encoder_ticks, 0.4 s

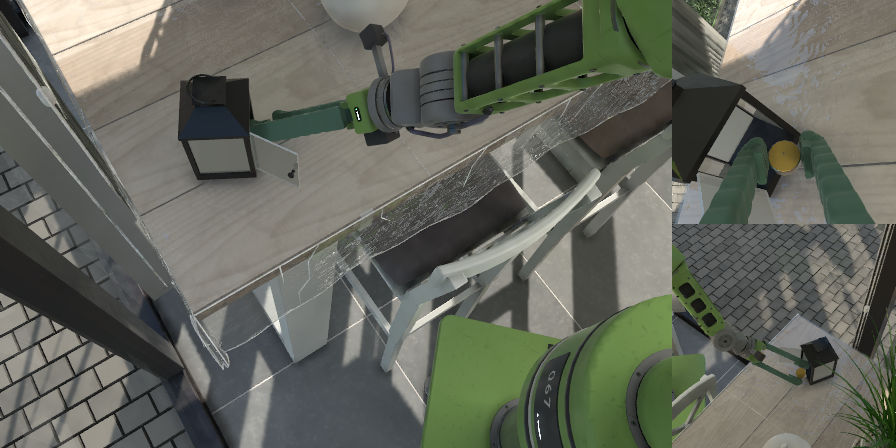R joints 34 30 120 127 25 -111, 700 -293 57, 74 -10 -66, -49 -75 -44, 36. Torso joints 172. Camera 527 153 794, 5 -39 -92, -98 -22 4
2432,2394,3408,3492,2328,780,36,172

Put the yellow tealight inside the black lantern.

2429,2401,3397,3490,2324,786,34,172
